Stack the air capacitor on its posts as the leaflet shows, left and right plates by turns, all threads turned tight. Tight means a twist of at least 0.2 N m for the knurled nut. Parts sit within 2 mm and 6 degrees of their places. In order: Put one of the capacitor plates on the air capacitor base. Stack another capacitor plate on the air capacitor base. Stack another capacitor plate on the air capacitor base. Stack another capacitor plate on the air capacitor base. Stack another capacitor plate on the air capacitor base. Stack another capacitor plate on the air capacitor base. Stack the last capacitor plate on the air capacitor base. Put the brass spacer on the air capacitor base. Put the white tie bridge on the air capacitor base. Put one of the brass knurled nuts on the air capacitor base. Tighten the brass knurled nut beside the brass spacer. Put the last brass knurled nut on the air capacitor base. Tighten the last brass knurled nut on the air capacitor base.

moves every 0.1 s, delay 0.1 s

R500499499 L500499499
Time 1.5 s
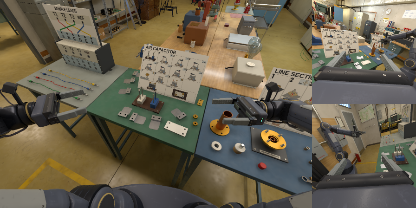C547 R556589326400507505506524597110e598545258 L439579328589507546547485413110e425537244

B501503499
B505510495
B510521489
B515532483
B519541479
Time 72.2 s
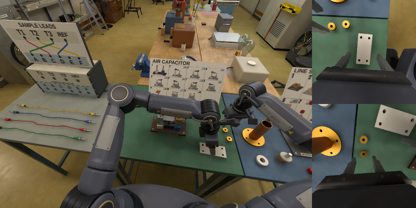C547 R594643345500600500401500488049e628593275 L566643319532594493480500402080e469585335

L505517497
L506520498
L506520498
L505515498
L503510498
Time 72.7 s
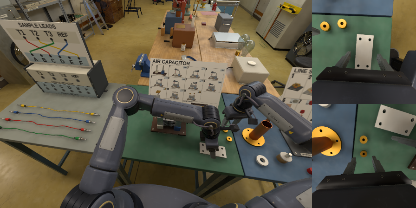C547 R594643345500600500401500488049e628593275 L569652318532594493479499402080e473589336

L501507499501500500464
L500503499
hold
hold
hold
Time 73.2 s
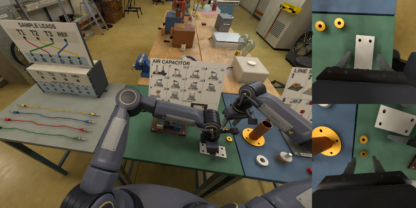C547 R594643345500600500401500488049e628593276 L570656318532595493479500402071e475590336

hold
hold
hold
L496490500
L492479501
L481465504e479486500
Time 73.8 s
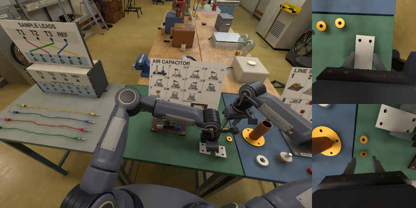C547 R594643345500600500401500488049e628593275 L569653318532595494479500402055e474590335

L469458506500499500500e468483500
L459454509499498500500
L455455511
L454459517500499500500
L454464523500498500500
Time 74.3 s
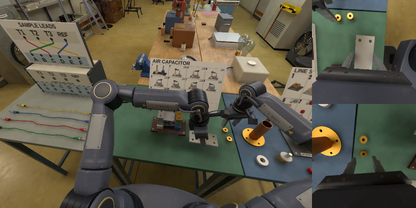C547 R594643345500600500401500488049e628593275 L551632323532594494481500402055e457580334

L454473530
L454480536500498500500
L454487544e463507496
L457492546500499501500
L464498541500499501500
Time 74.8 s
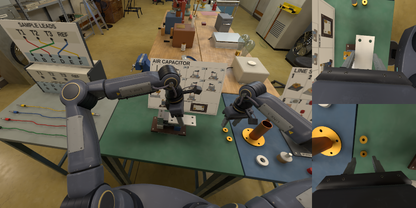C547 R594643345500600500401500488049e629593275 L526621343533594495484500401055e432579331

L471501532
R499499499 L483504518500499500500
L492505508
L498504501
hold
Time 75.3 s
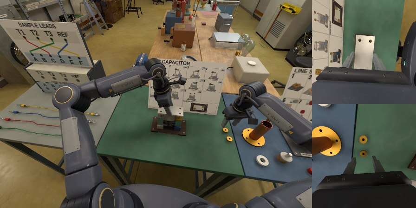C547 R594643345500600500401500488049e629593275 L518623353532595495485500401055e427581330

hold
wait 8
L499500499
L499501498
L499503498
L499505499
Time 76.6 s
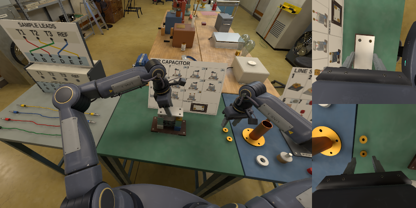C547 R594643345500600500401500488049e629593275 L518623352532595495485500401055e427581330

L499505500
L499505500
hold
hold
hold
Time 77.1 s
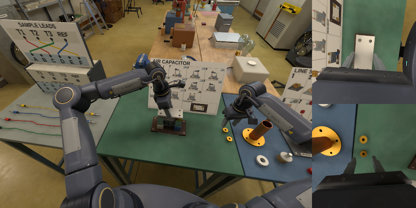C547 R594643345500600500401500488049e629593275 L518626353532595495485500401055e426582330

R500504499 L500502499
R500510499 L500505499
R500518498 L499507499
R500521498 L499507499
R501520498 L499505498
R500516499 L499502499
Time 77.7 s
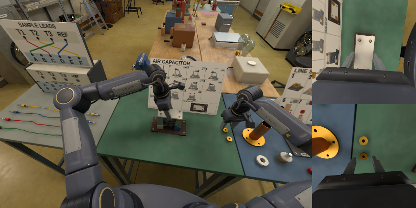C547 R594651345500600500401500488049e630597275 L518629353532595495485500401055e426584331

R499512499
R499507499500500500464 L499501499500500500515
hold
hold
hold
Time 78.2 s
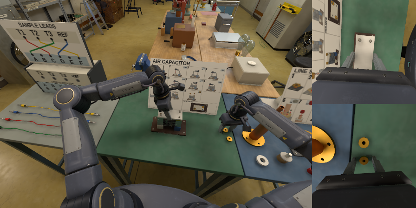C547 R594656345500600500401500488049e630599275 L518629353532595495485500401061e426584331

hold
hold
hold
hold
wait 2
R496492500e499501503 L498492498
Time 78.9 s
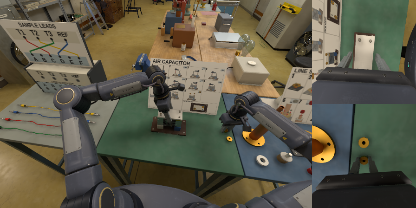C547 R594655345500600500401500488024e630599275 L518630352532595495485500401070e426584331

R491484501 L495485496501500500500
R478476503 L485481489503499502500
R464470505 L473482481505499504500
R451468506 L460488472508499505500e467482474
R445471507 L452495467509499506500
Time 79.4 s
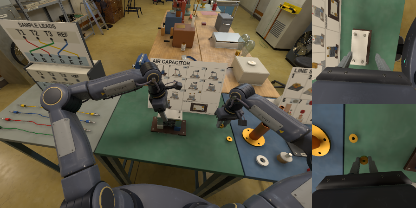C547 R584645347500600500401500488024e627595280 L511622347529596501486505401070e421578326

R442472508e473488536 L448499463510499507500
R442473508e469489537 L449500461510499507500
R442473508e465483533 L450500460510498507500
R442473509e461474528 L451499459509498507500
R443472509 L455499460508498507500e468501456
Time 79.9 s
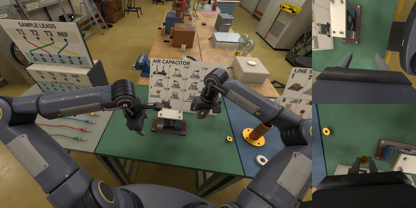C547 R551630352500600499401500488024e608584300 L483622326516596521487523403070e397567298

R445473508 L460499464508499507500e472510467
R454481506e463482517 L472499474506499505500e480512479
R467489504e472482509 L483498484503499503500e488508488
R481496503 L492499491
R492503501
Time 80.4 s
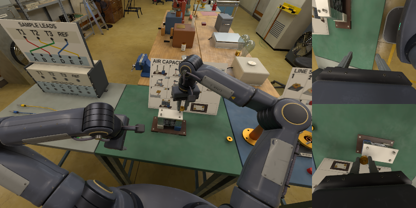C547 R531621355501600500401500488024e593576308 L470621315509595530487531406070e389571288

hold
hold
hold
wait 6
R502500499 L502499498
hold
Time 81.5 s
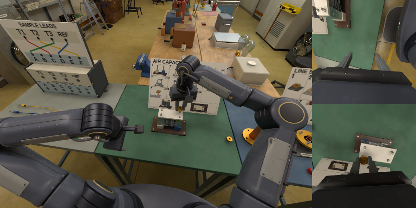C547 R530623355500600500401500488024e592576309 L470621314508595529487530406070e388572287

hold
hold
R501499498
R502501498
R502504498
R502506499500501500500
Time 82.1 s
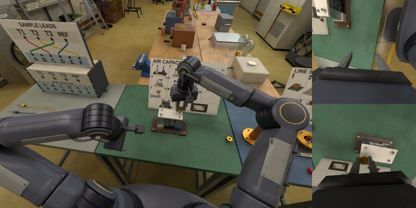C547 R531623355500600500401500488024e592576308 L470621314508595529487530406070e388571287

R501507499
R501506499
R501503499
hold
hold
R501501498500519500500
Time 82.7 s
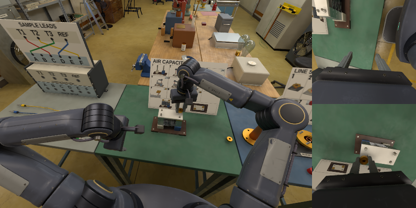C547 R531626355500600500401500489024e593578309 L471621314508595529487530406070e388571287

R501501498500539500500
R501501498500553500500
R502501498500559500500
R502501498500562500500
R502501498500562499500
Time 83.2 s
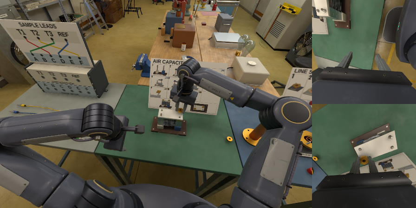C547 R531626355500600500416500554024e592573306 L471621314508595529487530406070e388571287

R502501498500563499500e495488494
R502501498500563500500
R502501498500564499500
R502501498500563499500
R502501498500564499500
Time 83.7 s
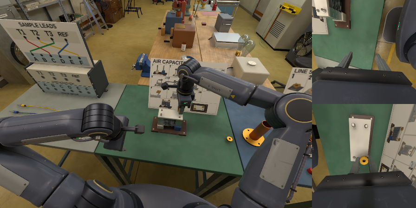C547 R531626355500600500510500599024e589566302 L471621314508595529487530406070e388571287

R502501498500562499500
R502501498500564499500
R502501498500564499500
R502500498500564500500
R502500498500562500500
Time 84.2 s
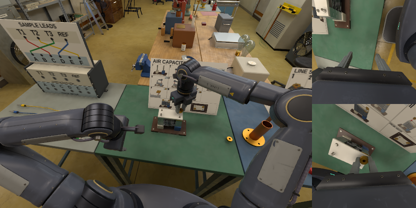C547 R531626355500600500597500524024e584557298 L471621314508595529487530406070e389571288

R502500498500564499500
R502500498500563499500
R502500498500563500500
R502500498500562500500
R502500498499558500500
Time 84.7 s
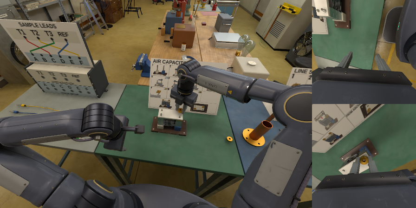C547 R531626355500600500572501431024e579553295 L471621314508595529487530406070e389571287

R502500498499550500513
R502500498500531500500
R502500498500512499500
hold
hold
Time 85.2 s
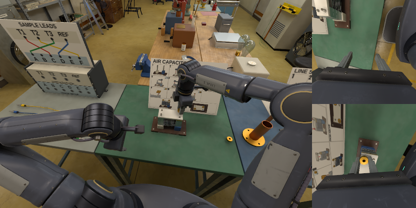C547 R531626355500600500512500401028e576550293 L471621314508595529487530406070e389571287

hold
R500499499500497500500
R500499499500481500500e506506504
R500500499500462500500
R501500499500448501500
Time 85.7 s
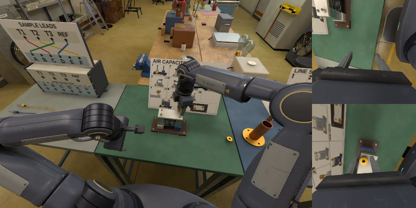C547 R531626355501600500521500402037e576550293 L471621314508595529487530406070e388571288

R501499499500441500500
R501499499500438500500
R500500499500437500500 L500500499
R500500499500437500500
R500499499500437500500
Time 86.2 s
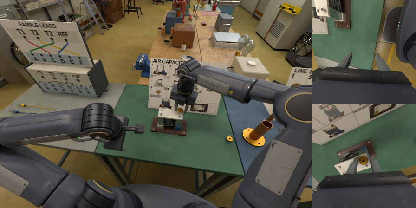C547 R531626355500600500598500479037e583556297 L470621314508595529487530406070e388572287

R500499499500439500500
R500500499500438500500
R501500499500438500500
R501500499499437500500
R500499499499437500500
